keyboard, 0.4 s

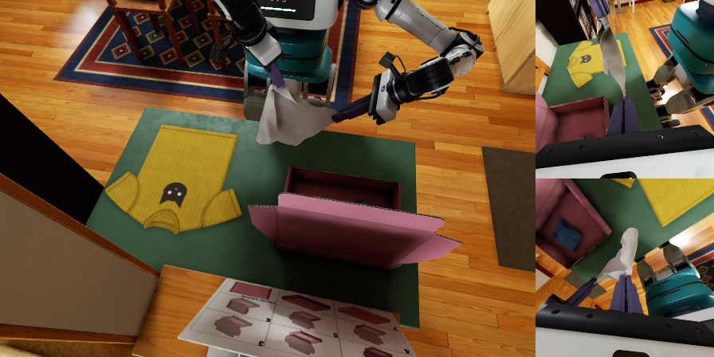R -2 560 592, 29 94 18, -54 1 84, 2. L 161 672 565, -67 72 20, 28 0 96, 2. Base. Camera 903, -4 87 49, 100 5 0

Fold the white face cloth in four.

R> a8 f11 w1 i2 e11 l5 x2 L> d4 r10 s3 k2 q1 l7 x2
